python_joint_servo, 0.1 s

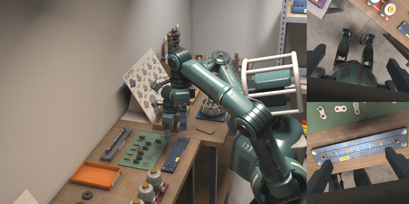R joints -19 117 20 120 -68 76 -120, 362 -341 119, 0 0 -100, -40 -92 0, 94. L joints 160 10 -119 70 -24 107 -129, 348 53 441, 0 0 -100, 0 -100 0, 110. Torso joints 361. Base. Camera 448 1205 1140, -1 -88 -48, -100 4 -6
right.servo_j([-0.326, 2.046, 0.341, 2.099, -1.187, 1.330, -2.094])
right.gripper.move(0.094)
left.servo_j([2.788, 0.179, -2.080, 1.217, -0.415, 1.873, -2.248])
left.gripper.move(0.110)
torso.move(0.361)
base.move(0.000, 0.000, 0.000)

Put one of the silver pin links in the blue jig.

right.servo_j([-0.332, 1.987, 0.282, 2.032, -1.247, 1.330, -2.161])
right.gripper.move(0.059)
